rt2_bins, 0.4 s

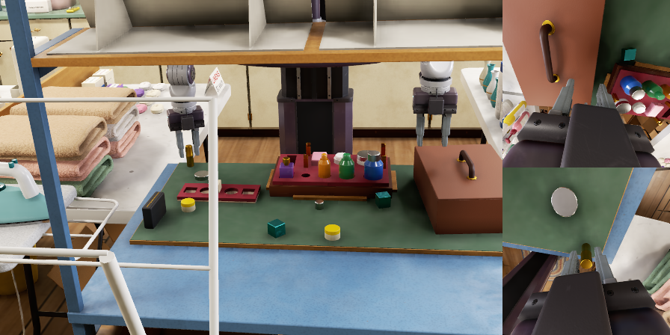R 311 -317 58, 0 0 -100, 39 -92 0, 32. L 466 322 158, 0 0 -100, -1 -100 0, 45. Base. Camera 1955 171 750, -90 -17 -40, -16 98 -6

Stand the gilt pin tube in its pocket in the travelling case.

0 128 128 128 128 128 128 220 128 128 128 128 128 128 133 128 128 128
